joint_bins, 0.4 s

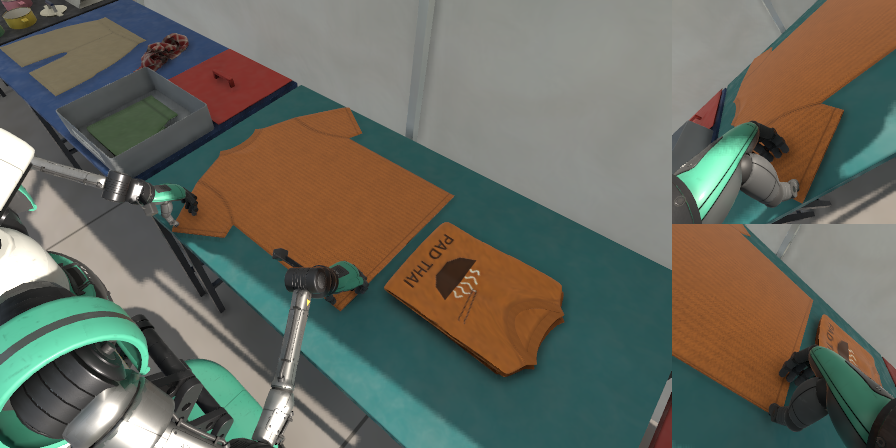R joints 18 41 -24 111 23 -71 33, 502 -231 29, 0 -1 -100, 100 1 0, 41, tips 15 19 124, 21 75 125, 4 75 125, -12 76 122, -28 77 109. L joints 43 84 -71 134 23 -53 74, 384 266 30, 0 0 -100, -100 -2 0, 41, tips 15 -19 124, 21 -75 125, 4 -75 125, -12 -76 122, -27 -78 109. Torso joints 273. Base. Camera 154 -598 902, 44 46 -77, 68 -73 -5

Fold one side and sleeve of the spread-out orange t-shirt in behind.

126 126 126 124 125 133 128 110 128 128 128 128 128 128 128 128 128 128 128 128 128 128 128 125 124 126 124 122 130 131 109 128 128 128 128 128 128 128 128 128 128 128 128 128 128 128 128 128 128 128
